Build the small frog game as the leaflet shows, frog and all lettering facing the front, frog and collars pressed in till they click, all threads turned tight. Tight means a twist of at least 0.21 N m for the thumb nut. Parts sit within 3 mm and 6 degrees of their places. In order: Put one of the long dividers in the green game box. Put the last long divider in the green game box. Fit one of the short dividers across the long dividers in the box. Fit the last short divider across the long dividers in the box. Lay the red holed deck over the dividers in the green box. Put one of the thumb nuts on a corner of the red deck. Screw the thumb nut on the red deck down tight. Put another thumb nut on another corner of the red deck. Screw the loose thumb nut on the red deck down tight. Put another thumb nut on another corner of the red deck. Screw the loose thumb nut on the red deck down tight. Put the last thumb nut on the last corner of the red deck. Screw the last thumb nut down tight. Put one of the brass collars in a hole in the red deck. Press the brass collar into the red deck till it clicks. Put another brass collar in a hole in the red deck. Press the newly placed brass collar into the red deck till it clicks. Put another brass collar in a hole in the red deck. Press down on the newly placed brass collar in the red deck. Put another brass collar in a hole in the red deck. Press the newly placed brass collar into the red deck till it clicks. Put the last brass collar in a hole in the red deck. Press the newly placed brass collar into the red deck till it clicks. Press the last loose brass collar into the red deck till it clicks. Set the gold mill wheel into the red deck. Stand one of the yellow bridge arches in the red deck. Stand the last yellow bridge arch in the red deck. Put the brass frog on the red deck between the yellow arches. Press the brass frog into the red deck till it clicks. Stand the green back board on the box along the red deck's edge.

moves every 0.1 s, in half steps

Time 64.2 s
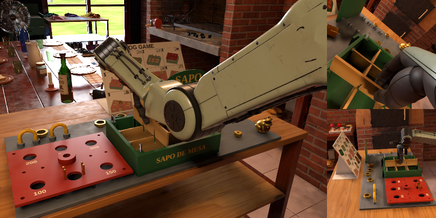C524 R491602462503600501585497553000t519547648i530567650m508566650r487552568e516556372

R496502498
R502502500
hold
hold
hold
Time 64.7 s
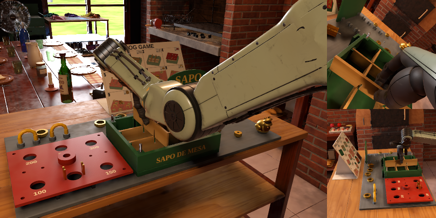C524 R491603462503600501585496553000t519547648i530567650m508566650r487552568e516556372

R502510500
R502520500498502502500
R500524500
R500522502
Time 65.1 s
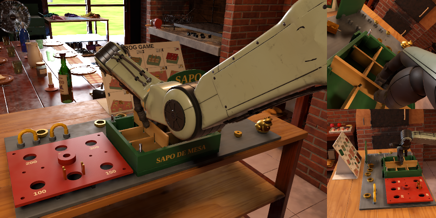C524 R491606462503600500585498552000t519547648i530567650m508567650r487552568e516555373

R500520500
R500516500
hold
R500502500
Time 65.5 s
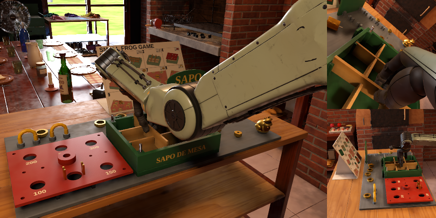C524 R491610462503600500585498552000t519547648i530567650m508566650r487552568e516555373

hold
hold
R500508500
R500516500
R500518500
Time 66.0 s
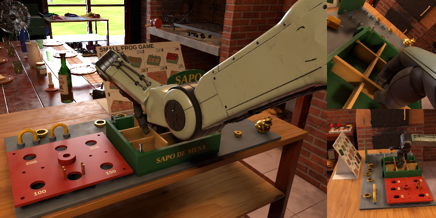C524 R491612462503600500585498552000t519547648i530567650m508566650r487552568e516555373

R500516500
R502514500
R500508500
R500504500
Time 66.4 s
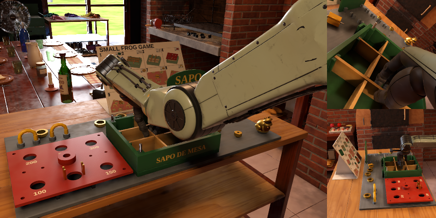C524 R491615462503600500586498552000t519547648i530567650m508566650r487552568e516555373

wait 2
R500502500t500510497i499494498m500495498
Rt501500500i500500501m500499500
R500500500t500499500i500501500m500501500
R500498500
Rt500500499i500501499m500501499
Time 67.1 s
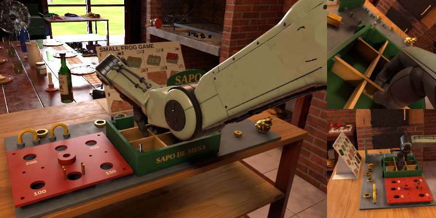C524 R491614462503600500585498552004t519545649i530568650m508568650r487552568e516556373

Ri500501500m500501500
Rt500495500i500505500m500505500r500500501
Rt500491500i500507500m500507500r500498505
Rt500497500i500501500m500501500r500497508
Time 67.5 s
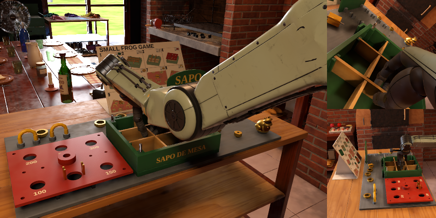C524 R491614462503600500585498552013t519540649i530573650m508573650r487551570e516555373

R500486500t501498500i500502500m500501500r500497508
R500466500t501497500i500504500m500504500r500499506
R500444498t500492500i500509500m500508500
R498426498t500490500i501511500m500510500r500500502
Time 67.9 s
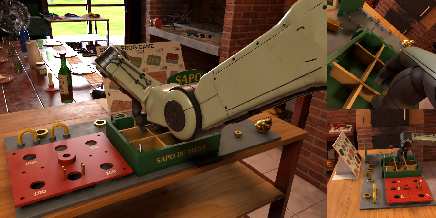C524 R491607462503600500585498552023t519535648i530578650m508577650r487549578e516556373

R483432490500494500500t500489500i501511500m500511500
R460452479500484500500t500489500i500511500m500511500
R436478464498476500500t500489500i500510500m500510500
R420498451498470500500i500505500
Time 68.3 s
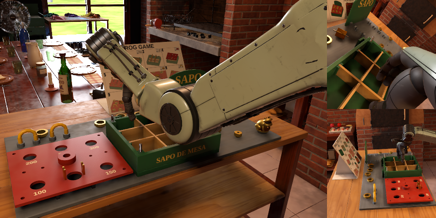C524 R485596459502600501581498559048t519524648i531591650m508590650r487548579e513556370

R412510446500466500500
R412512448500466502500
R412510448498466502500
R412510448498466502500
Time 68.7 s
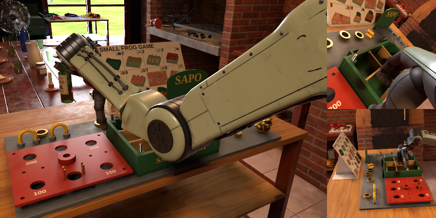C524 R463598446502600501561498580057t519518648i531594650m508594650r487548579e508559361

R412510448500466502500
R412510448500466502500
R412510448500466502500
R416508451499466504500
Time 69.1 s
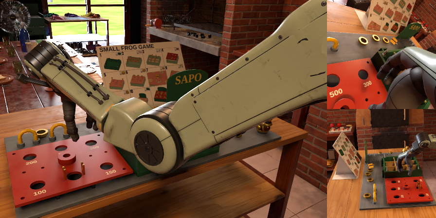C524 R443600434502600501537499593057t519518648i531594650m508594650r487548579e503560354

R438522464498476504500
R464542479498488502500
R485546492500494502500
R496540499
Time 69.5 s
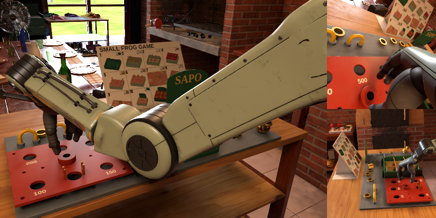C524 R433608428501600500525500597057t519518648i531594650m508594650r487548579e501560351

R502524500
hold
hold
hold
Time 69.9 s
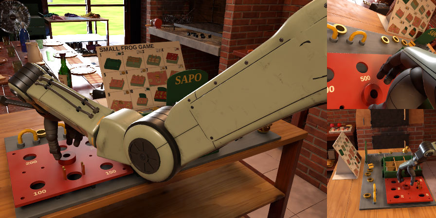C524 R433611428500600500525500597057t519518648i531594650m508594650r487548579e501561350

R500512502
R502524502
R502528500
R500524500
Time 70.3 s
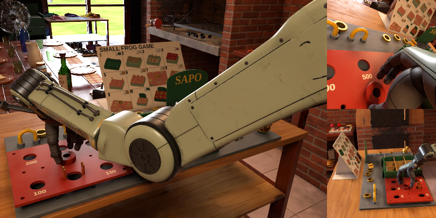C524 R434615429500600500525500597057t519518648i531594650m508594650r487548579e502561350

R500518498
R500512500
R500510500
R502508500
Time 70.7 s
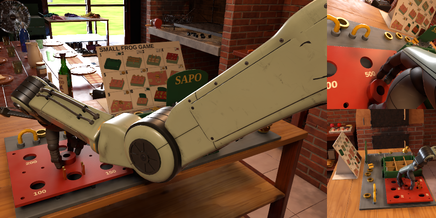C524 R433618429500600500525500597057t519518648i531594650m508594650r487548579e502561350

R502506500500502500500
hold
hold
R500502500t500503500i500498500m500499500
R500500498t500506500i500495500m500495500
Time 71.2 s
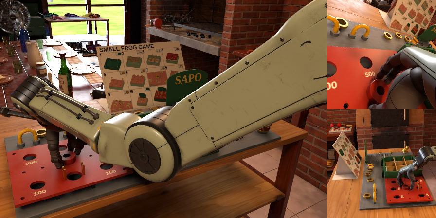C524 R433618429500600500526500597057t519518648i531594650m508594650r487548579e502561350

hold
Rt500505500i500495500m500495500
Rt500504500i500495500m500496500
Ri499500500m500496500
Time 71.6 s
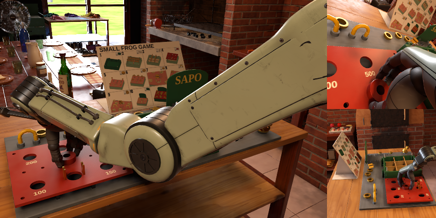C524 R434618428500600500526500597045t519524649i531588650m508587650r487548579e502561350

R500500500t500504500m500501500
R500500500t501505499i499497499m500498499
Rt501514497i500491498m500494498r500500497
Rt502522495i499486498m500488497r500500496
R500496500t502523495i499486498m500488497
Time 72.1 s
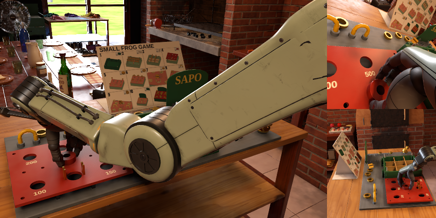C524 R434618428500600500526500597041t519526648i531587650m508586649r487548576e502561350

R500480500t502524495m500488497r500500497
R500458500t502525494i498487497r500500497
R500440500r500500497
R504428502r500501497
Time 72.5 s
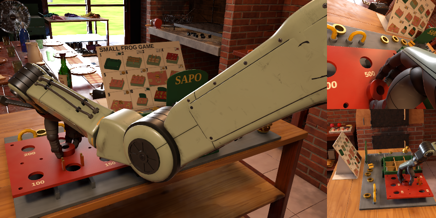C524 R434609428500600500526500597041t519526649i531587650m508585650r487549572e502561350

R517420510r500501497
R536422521
R562446536r500501497
R581474547
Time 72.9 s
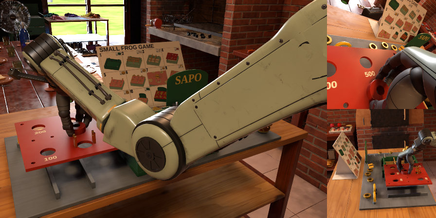C524 R444596434500600500526500597041t519526649i531587650m508585650r487550569e504562353

R590488550
R590488552i499487497r500502499
R588488552
R588486552
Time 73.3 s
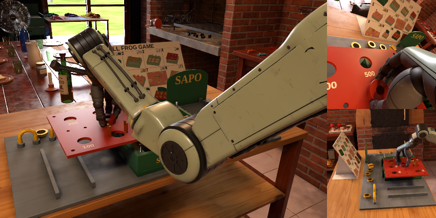C524 R463594446500600500526500597041t519526649i532586650m508585650r487552567e515566357

R590486550
R588486550
R588488550
R588488550
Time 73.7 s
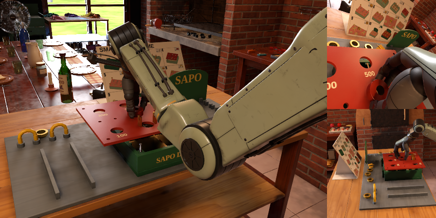C524 R483591457500600500526501597041t519526649i532586650m508585650r487552567e524568362

R588488550
R584490549
R566508537
R543526524
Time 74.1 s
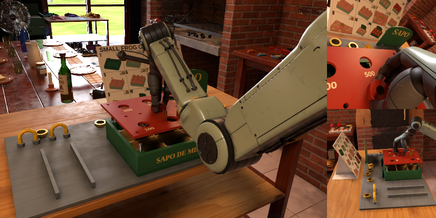C524 R500593467500600499526501597041t519526648i532586650m508585650r487552567e532569367

R521532511
R506528503502500498500
R498516498
R498504498
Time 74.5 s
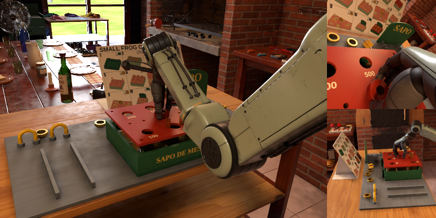C524 R501598468500600500526500597041t519526649i532586650m508585650r487552567e534570365

hold
hold
R500494498
R500494498500502500500
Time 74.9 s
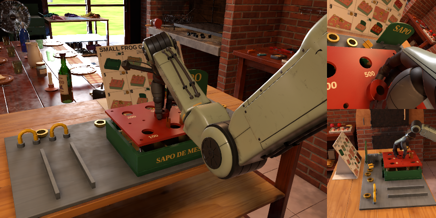C524 R501598468500600500526500597041t519526648i532586650m508585650r487552567e534570365

R500496500
R500500500
hold
hold
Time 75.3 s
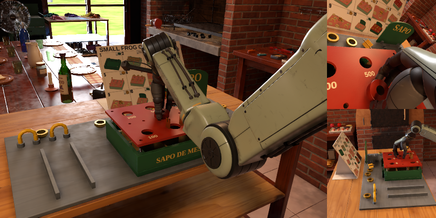C524 R501598468500600500527500596041t519526649i532586650m508585650r487552567e534570365

hold
R500500500
R500502500
R500502500
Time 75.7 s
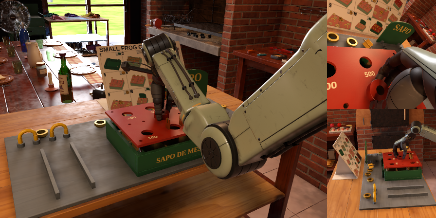C524 R501599468500600500527500596041t519526649i532586650m508585650r487552567e534570365

R500500502
R502498498
R503498494500500502500
R501498494
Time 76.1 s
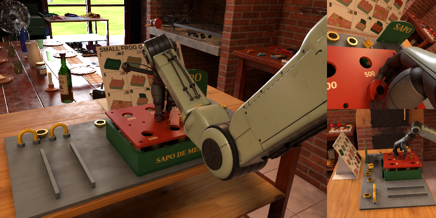C524 R501599468500600500527500596041t519526648i532586650m508585650r487552567e534571365

R496496498
R500498502
R505498505
R502496502
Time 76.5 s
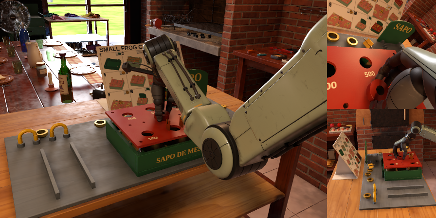C524 R501600468500600500527500596041t519526649i532586650m508585650r487552567e535571365

R496496499
R500498498
R506498497
R504500499
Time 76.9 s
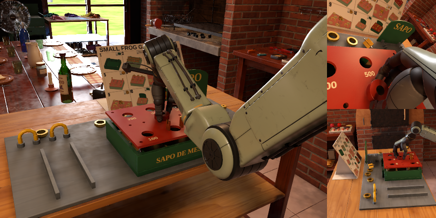C524 R502600468500600500527500596041t519526649i532586650m508585650r487552567e535571365

R498500500
hold
hold
hold
R498502500500500498500
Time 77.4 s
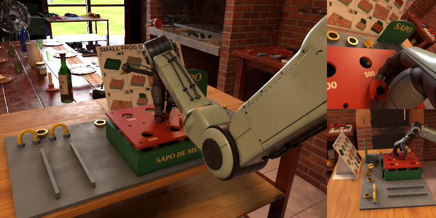C524 R501600468500600500527500596041t519526649i532586650m508585650r487552567e535571365

R498508502
R498508502500500498500
R500506502
R500512500
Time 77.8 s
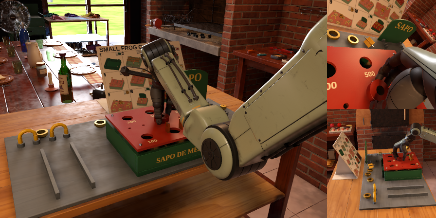C524 R501602468501600500527500596041t519526649i532586650m508585650r487552567e534571365

R500516500
R500514500t504525494m500488496
R500506500
R500502500
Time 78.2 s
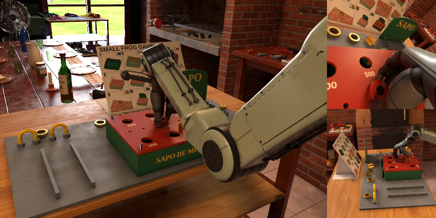C524 R501605468501600500527500596040t519526649i532586650m508585650r487552567e535571364

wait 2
Rt502513498i499494499m500494498
Rt500501500i500500501m500499500
R500498500t500499500i500501500m500501500
R500498500
R500498500t500500499i500501500m500501500
Ri500501500m500501500
Rt500496500i500505500m500505500r500500501
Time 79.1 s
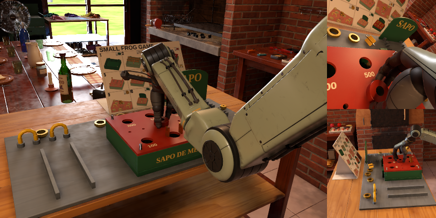C524 R501605468501600500527500596045t519523648i532588650m508587650r487552567e535571364

Rt501492501i499508500m500509500r500498505
Rt501499501i499498500m500499500r500496512
R500486500t500506500m500495500
R500468500
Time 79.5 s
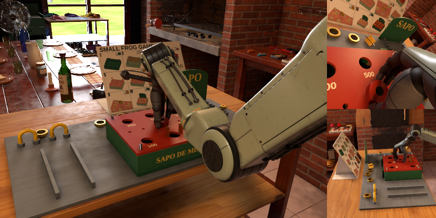C524 R501604468501600500527500596049t520521649i531589650m508589650r487548578e534571364

R500444500t500502500i500499500m500499500
R502428500t501507499i499496499m500496499r500500499
R524438505500506500500t500501500i500497500m500498500r500500501
R553466513498514500500t500505499i500497499m500497499r500501500
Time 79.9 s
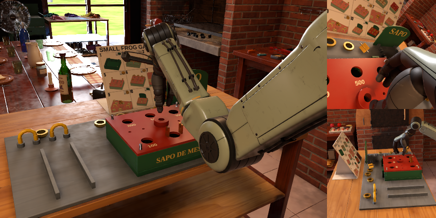C524 R503591469501600501529499596039t520528648i530585650m508585650r487548579e534569368

R576494520498518500500t500499500i500501500m500501500r500500501
R587516525500520500500i500501500m500501500
R594528524500522500500m500501501
R592528524500522500500
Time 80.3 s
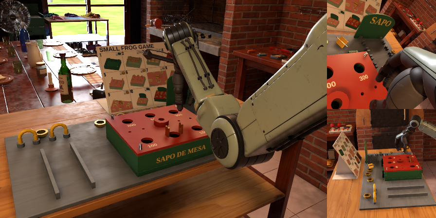C524 R522593474500600500543500590040t520527648i531586650m508586650r487548580e540569370

R592528524500522500500
R590528524500522500500
R592528524502522498500
R592528524502522498500
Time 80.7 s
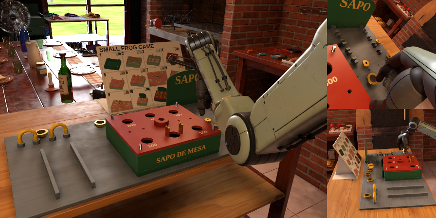C524 R542599479500600500558500582040t520527648i531586650m508586650r487548580e547569372

R592528524500524500500
R590528524500522500500
R588528521502522498500
R586528521502524498500
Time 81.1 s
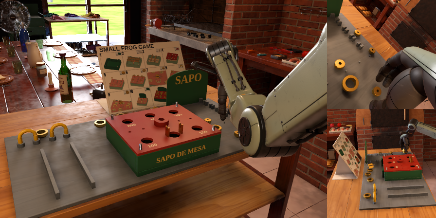C524 R560605484500600499569501572040t520527648i531586650m508586650r487548580e554567376

R564536516500516500500
R535548509500506500500
R514548504502502498500
R502538500
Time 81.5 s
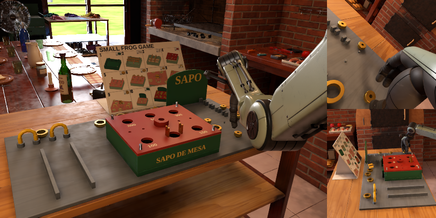C524 R572614487499600499576501565040t520527648i531586650m508586650r487548580e558565378

R498522500
hold
hold
R500510500m500498499
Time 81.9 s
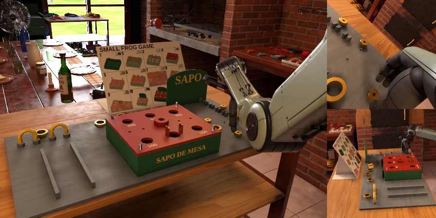C524 R572618487500600500576500565040t520527648i531586650m508586650r487548580e558565378

R498522500t500504500i500497500m500495499
R498524498500500502500i500496500m500495500
R500522500t500504500i500496500m500496500
R502516500t500503500i500496500m500496500
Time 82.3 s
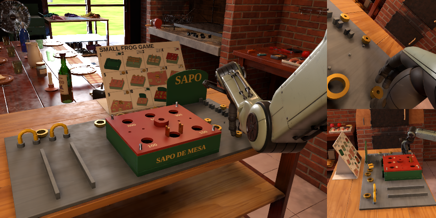C524 R572622487499600500576501565033t520530648i531582650m508581650r487548580e558565378

R500510500t499503500i500496500m500495500
R500504500t499503500i500496500m500495500
Rt500504500i500496500m500495500
Rt500504500i500496500m500495500
